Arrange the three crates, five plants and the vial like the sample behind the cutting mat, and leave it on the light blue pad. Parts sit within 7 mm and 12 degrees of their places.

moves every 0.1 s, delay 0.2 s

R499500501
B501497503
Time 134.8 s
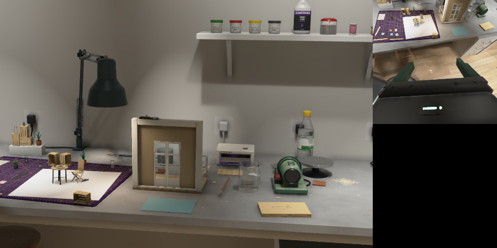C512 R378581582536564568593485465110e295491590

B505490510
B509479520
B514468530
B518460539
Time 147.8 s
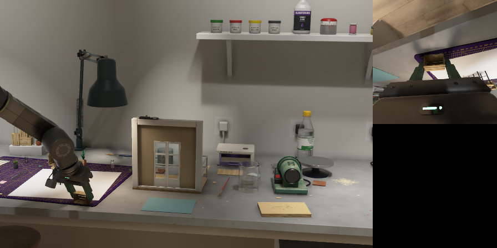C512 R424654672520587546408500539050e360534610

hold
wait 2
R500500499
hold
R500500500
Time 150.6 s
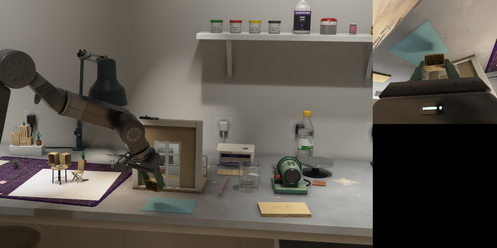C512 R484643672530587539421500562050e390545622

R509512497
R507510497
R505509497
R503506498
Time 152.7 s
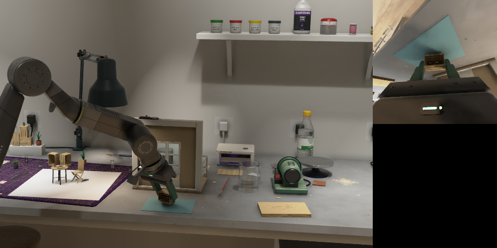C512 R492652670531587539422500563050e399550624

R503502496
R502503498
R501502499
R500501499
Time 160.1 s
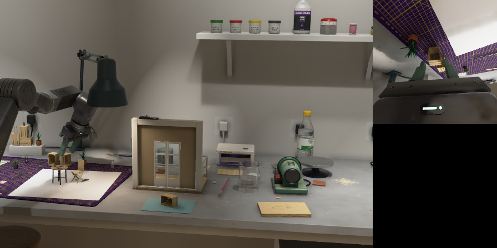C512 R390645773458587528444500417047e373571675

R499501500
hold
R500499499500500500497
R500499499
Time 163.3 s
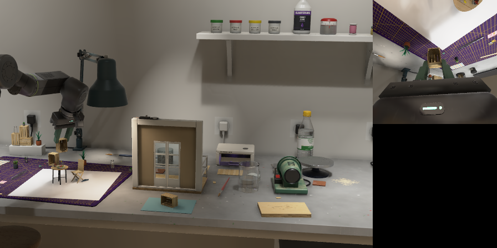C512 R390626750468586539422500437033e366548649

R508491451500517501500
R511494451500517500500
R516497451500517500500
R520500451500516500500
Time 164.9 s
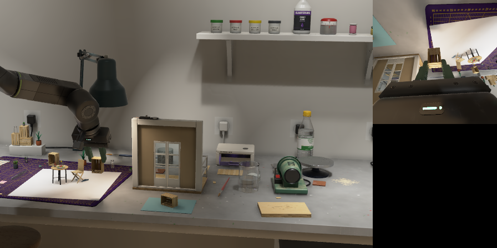C512 R438626682509586551402499519033e361534608

R549503479499510500500
R549504479499510500500
R548505479500510499500
R548505479500510499500
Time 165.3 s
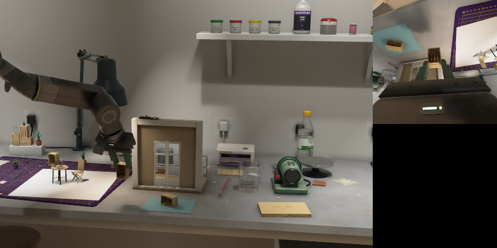C512 R459628673517586548406499533033e372537612

R548504480500510500500
R548504480499509500500
R547505480499509499500
R544505481500509499500
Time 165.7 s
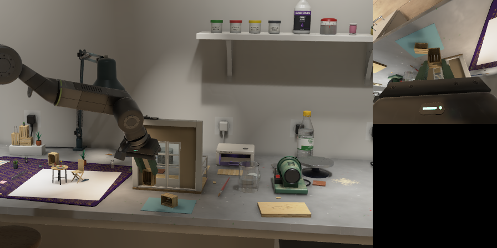C512 R481630664523586545412499547033e385541614

R539505484500509500500
R533506488500507500500
R522509494500505499500
R511512499500504499500
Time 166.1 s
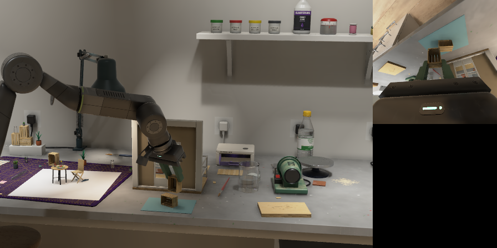C512 R500632655529586541419499558033e398547616

R502514504
R497515507
R495513507
R494512506
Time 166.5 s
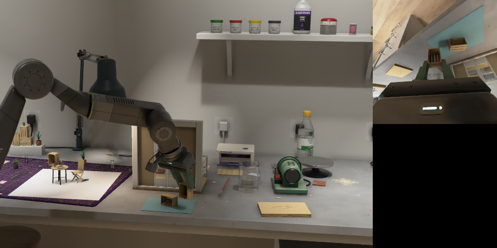C512 R507638655531586540422500563033e404550617

R495509505
R497507504
R498504502
R498502501
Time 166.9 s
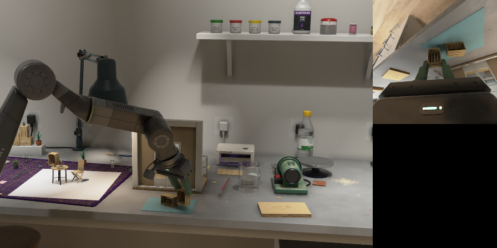C512 R505643657532586540422500563033e404551619

R498500501
hold
R499500500
hold
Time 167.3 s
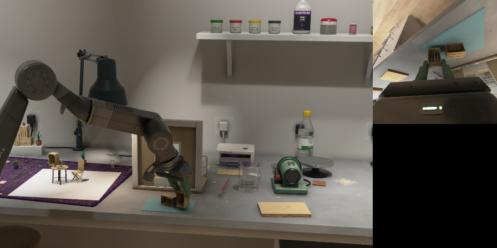C512 R505645658532586540422500563033e404552619

hold
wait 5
R497500502
R495501503
R494502504
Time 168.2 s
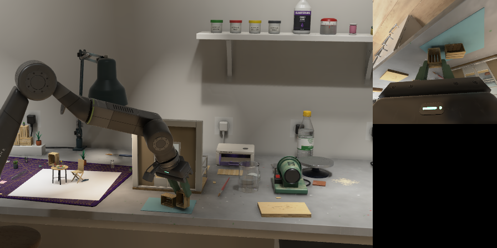C512 R505645658532586540422500563033e405552619

R495503504
R496504503
hold
R499501500
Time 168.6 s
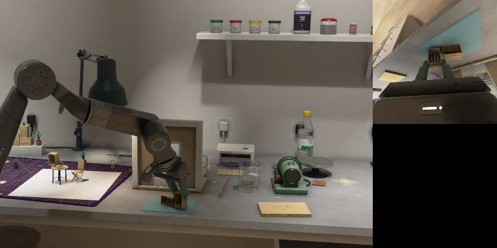C512 R503646660532586540422500563033e404551620

R499500499500500500509
hold
hold
R499499500
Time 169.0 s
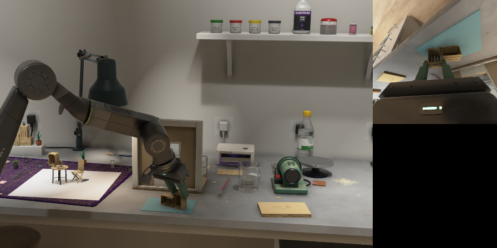C512 R503647660532586539422500563033e404551620

hold
hold
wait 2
R498496498
R497492496
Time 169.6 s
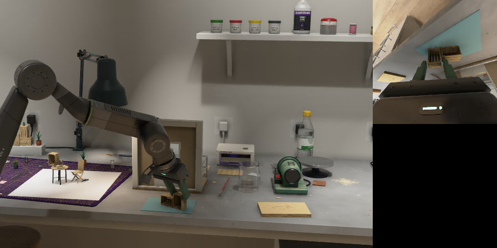C512 R503647660532586539422500563042e404551620

R494485494
R491480492
R485477493500499500500
R478479497
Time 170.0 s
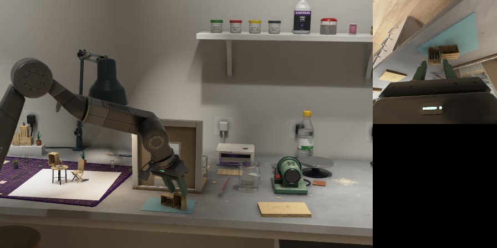C512 R501643659532586540422500563042e402550619

R468484505500498500500
R460490512499496500500
R454494518499495500500
R451496520500495501500
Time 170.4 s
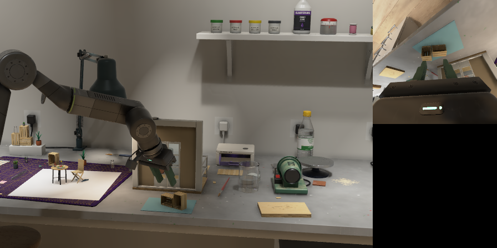C512 R490635659531586540420500561042e392544616

R449497521500495501500
R449498522499495501495
R450497523499495501500
R451497524500494500490
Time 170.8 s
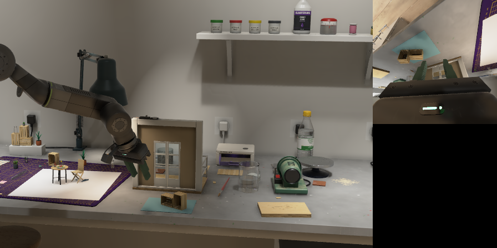C512 R472634667528587541417500555042e378539615

R451497525500494500500
R452497527499494501490
R453498529499494501500
R455498531499494501496
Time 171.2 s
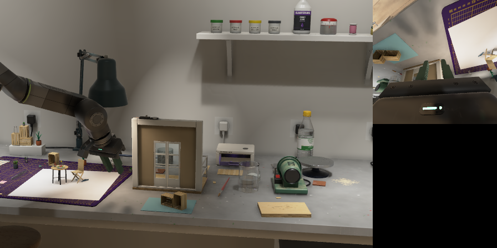C512 R448633679523587543412500547026e366536612

R456498533499494501500
R457498534499494501497
R458498535499493501500
R459498537499493501500
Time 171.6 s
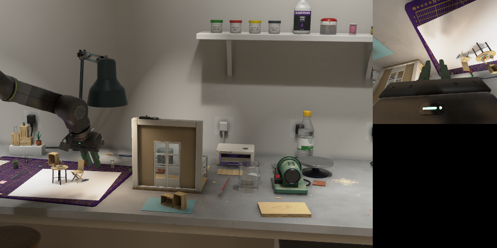C512 R428632693519589543408500540019e360535612

R461498538499493501500
R462498538499493501500
R462499539498492501500
R462500540498492501500
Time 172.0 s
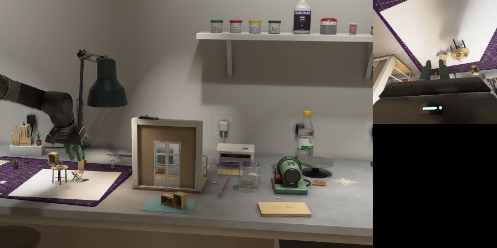C512 R411632710514590542405500530019e357535616

R463501540498493501500
R463503539498493501500
R463506539498492501500
R464508538498492500500
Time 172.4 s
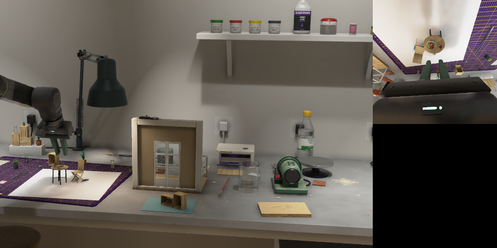C512 R395632727508591540402500519019e356537627

R466511537497493500500
R467512535496493501500
R470512532496494501500
R473511529496494501500
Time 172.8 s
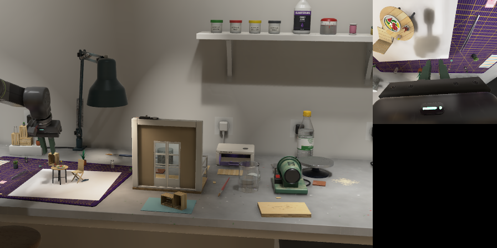C512 R379636744504593536400501508019e353542641

R477510524497495500500
R482511519498496500500
R488511513499497500500
R493513509499498500500
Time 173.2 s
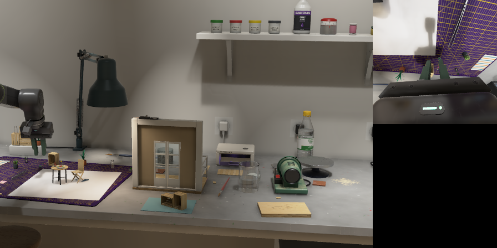C512 R368642757500595531400500500019e350549654

R497513506
R500512504
R500510502
R500508501
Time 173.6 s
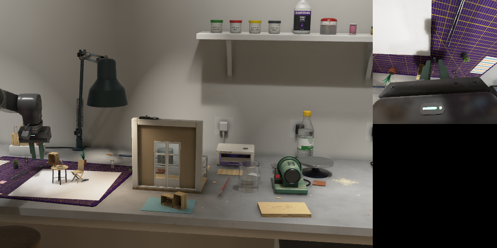C512 R366648761500596529400500498019e349554660

R500505500
hold
R500500499
R500500499
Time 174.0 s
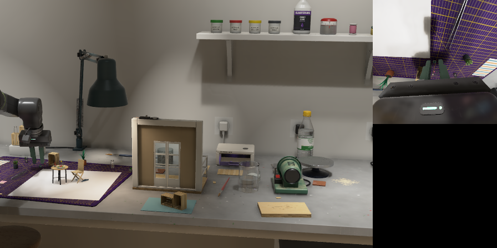C512 R366651761500596529400500498019e349555662

hold
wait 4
R501499499
hold
R501500499
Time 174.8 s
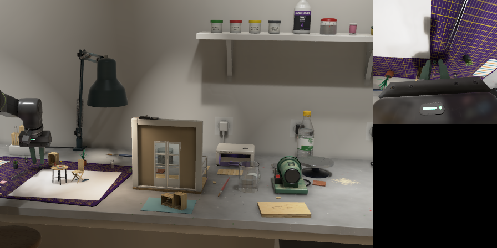C512 R366651761500596529400500498019e349555662

hold
hold
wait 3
R500502500
R500506501
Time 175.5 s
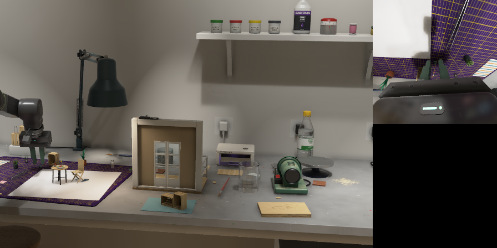C512 R366651761500596529400500498019e349555662

R500509502
R500510503
R500507502
R500503501
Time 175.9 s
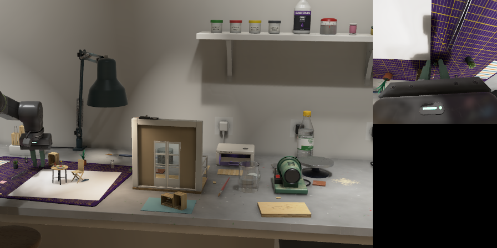C512 R366655762500596529400500498019e349556664

R501501500
hold
hold
R500499499500500500497
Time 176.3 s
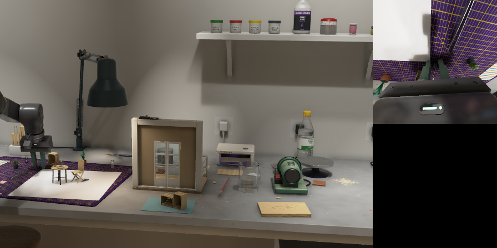C512 R366656763500596529400500498019e349558665

hold
hold
hold
R500499499500500500497
hold
